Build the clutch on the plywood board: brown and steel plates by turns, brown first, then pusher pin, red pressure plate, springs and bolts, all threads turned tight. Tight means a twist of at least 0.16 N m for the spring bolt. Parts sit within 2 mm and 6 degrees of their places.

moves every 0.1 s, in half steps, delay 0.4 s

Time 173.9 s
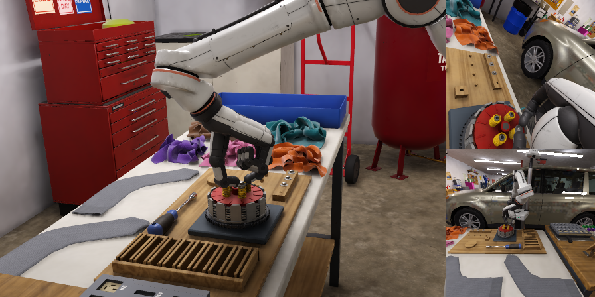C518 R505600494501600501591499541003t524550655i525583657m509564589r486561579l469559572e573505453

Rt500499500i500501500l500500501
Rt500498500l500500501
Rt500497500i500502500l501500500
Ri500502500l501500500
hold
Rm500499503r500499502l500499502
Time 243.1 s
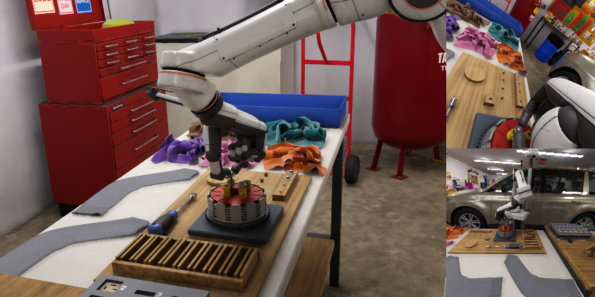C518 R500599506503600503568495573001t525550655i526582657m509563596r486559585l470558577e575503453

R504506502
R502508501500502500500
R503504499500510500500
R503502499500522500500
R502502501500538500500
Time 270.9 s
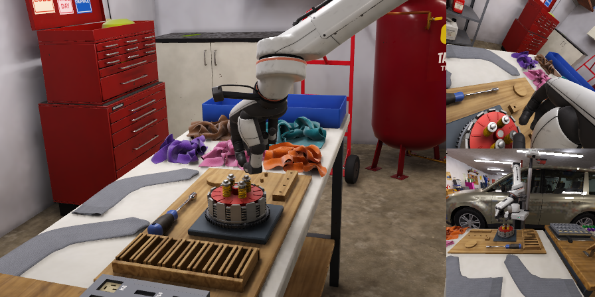C518 R508594503497600504475495597006t524547655i525587657m509562605r486559592l470554583e611482446

R504498502
hold
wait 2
Rt501499502i499502503m500500502
Rt501490511i498515514m499501516
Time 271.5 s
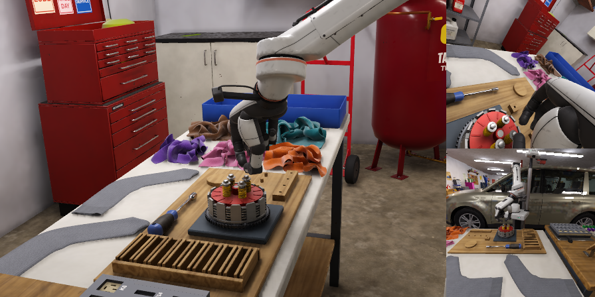C518 R508594503497600504475495597007t524547655i525587657m509562605r486557594l470555585e611482446

Rt500473520i500535521m497513544
Rt498450518i505550515m496550564
Rt499454509i507539505m500576551
Rt498468500i508519500
Ri505506499m504533502
Rt498495499i503504499m502516500
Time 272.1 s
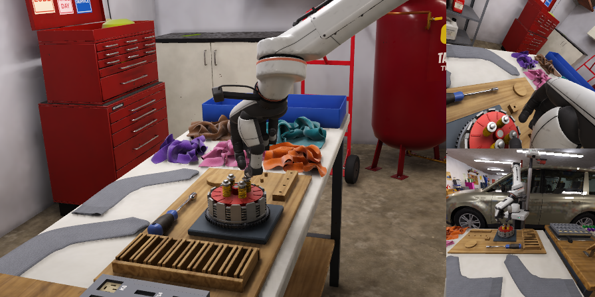C518 R508594503497600504475495597044t524527672i524615677m507568640r486557594l470555585e611482446

Rt499498499
hold
Rt500504501i500496501m500498500
R500494500t500510502i500490501m500492500
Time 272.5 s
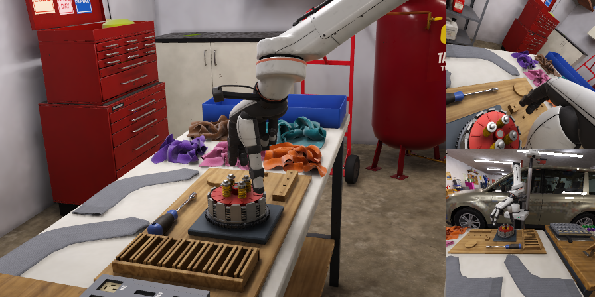C518 R508594503497600504475495597136t522486676i533645678m509641677r486557594l470555585e611482446

R496486498500496500500t500515502i500487501m500489500
R490482497500492500500i500489500m500488500
R486482497500490500500t500507500i500490500m500488500
R476480495498484499500i500490500m500488500
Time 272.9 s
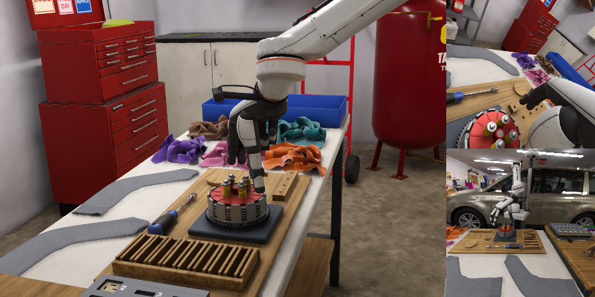C518 R508594503497600504475495597137t521485675i534647678m509648678r486557594l470555585e611482446

R464478491498478499500t500495498i500490500m500488500
R456480490498472499500t500486498i500490500m500488500
R448484488499468502500i500490500m500488500
R442488487499464502500i500490500m500488500
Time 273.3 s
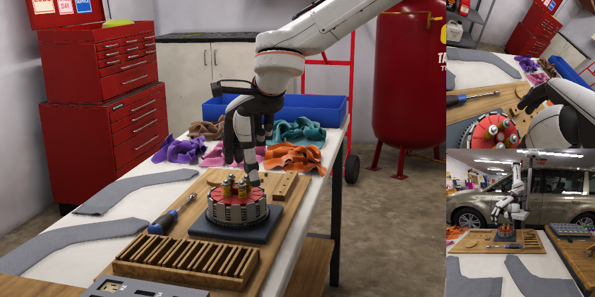C518 R505591503498600504469496595107t521502679i533629679m509631678r486557594l470555585e611482446

R435492486497460501500i500489500m500488500
R434496486496458503500i500488500m500488500
R434498486496458503500t500502501i500497500m500498500
R435498486496460503500t500514503i500496499m500497499r500500498l500501498
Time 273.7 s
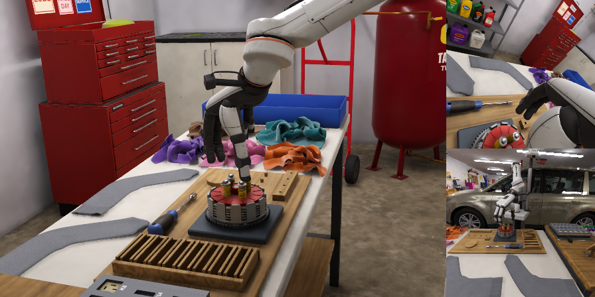C518 R496588501498600503452497588107t521489677i533617679m509617678r486557594l470555585e609482447

R435500486496460503500t500504500i500495499m500496499r500500501l501500500
R441508489498464504500t500506499i500494500m500495500r500500501
R452516490497470505500t500503498m500497500r500500501l500500501
R460522492496474505500t500507499
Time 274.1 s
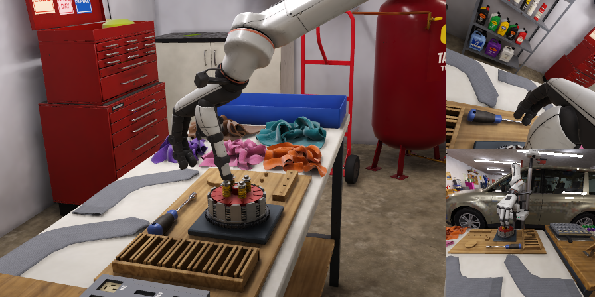C518 R479587497499600500425499566095t521489677i534605679m509605678r486557594l470555585e599486450

R466526492498476504500t500511500i500499500m500499500
R474532494498482504500t500513500
R487538496496492503500t500513500
R494540499498496504500t500514500
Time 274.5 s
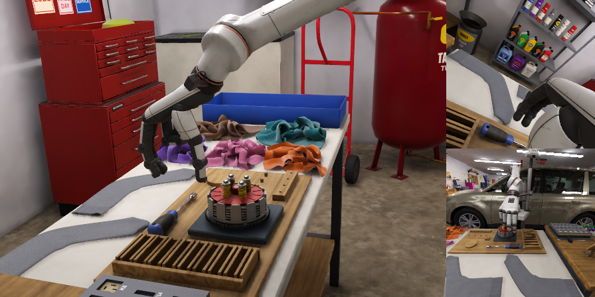C518 R468590495499600499411500546080t521498677i534599678m509600678r486557594l470555585e593490453

R498538499499498502500t500514500l501500500
R501538498499498502500t500514500
R503536499t500504500i500499500m500499500
R504528500t500513498i499493498m500493498r500500497l500500498
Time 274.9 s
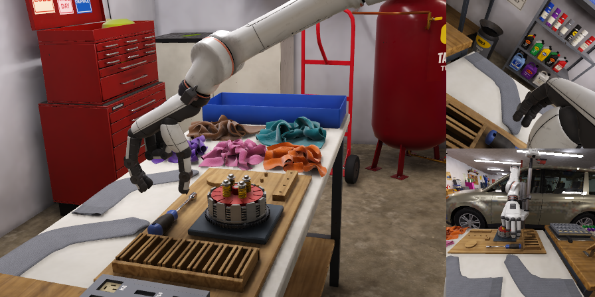C518 R461598493499600497406500534063t522515677i533599678m509599678r486557594l469556585e585496457

R503520499t500504500i500501500m500500501r499500500l500499500
R502514501t500504500i500502500m500502501r500500501l500500501
R502510501
R502506501
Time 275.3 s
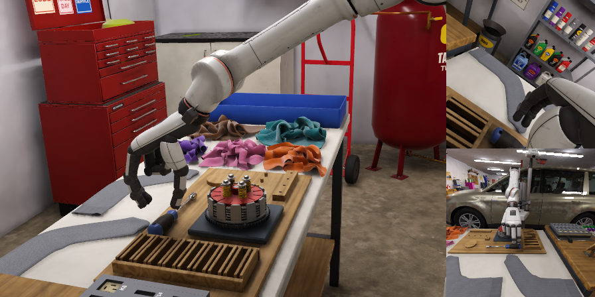C518 R461606493498600497405499532049t522528677i533598678m509598678r486557594l470556585e583498458

hold
hold
hold
R504500500
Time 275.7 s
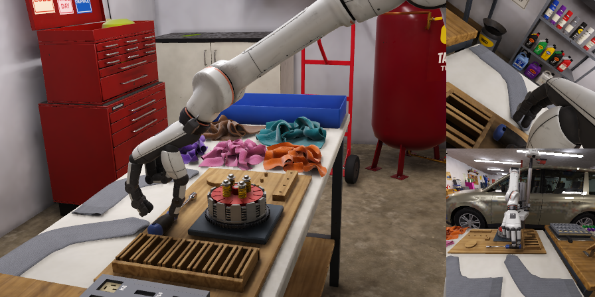C518 R461610493498600497405499532044t522533676i533598678m509598678r486557594l470555585e582498458

R504506500
R504516502
R504522502
R504526500
R503522499
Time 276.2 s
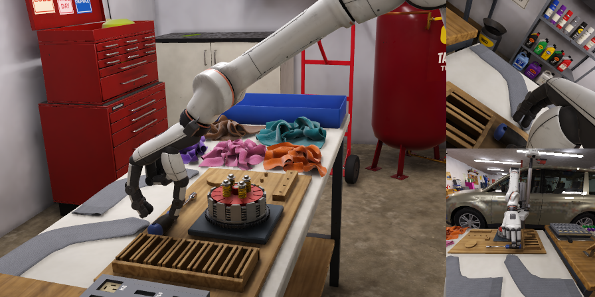C518 R461611493498600497405499532044t522534676i533598678m509598678r486557594l470555585e582499458

R503516499
R502510501
hold
hold
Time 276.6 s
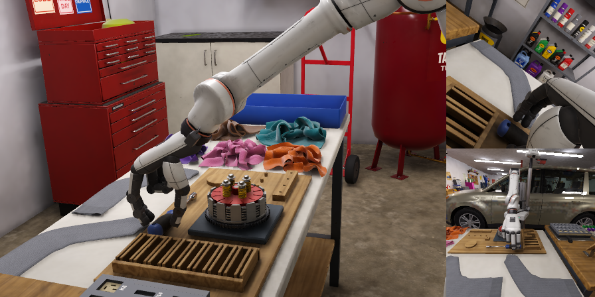C518 R461616493498600497405499532044t522534676i533598678m509598678r486557594l470555585e580500459

hold
hold
Rt500502500i500498500m500497500
Rt500505500i500496500m500494500
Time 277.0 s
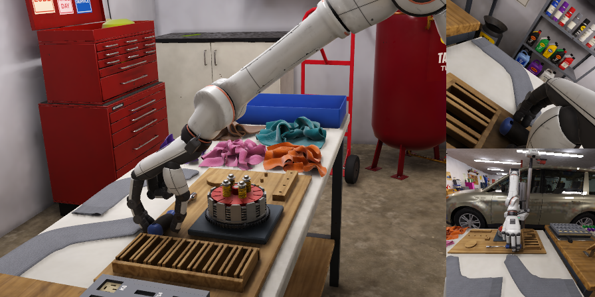C518 R461618493498600497405499532044t522534676i533598678m509598678r486557594l470555585e579501459

hold
Rt499504500i500496500m500494500
Rt499504500i500496500m500494499
R504498500t500504500i500496500m500500499
Rt500499500i500496500
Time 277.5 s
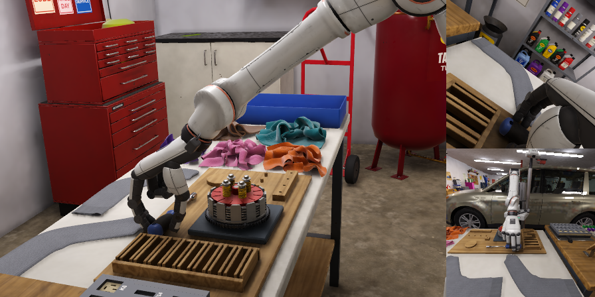C518 R461618493498600497405499532035t522538676i533595678m509593678r486557594l470555585e579501459

Ri500499500m500501500
Rt501511498i500496499m500494499r500500498l501500498
Rt502524494i499491497m499488497r500500496l501500496
Rt503532490i498486495m499485494r500500496
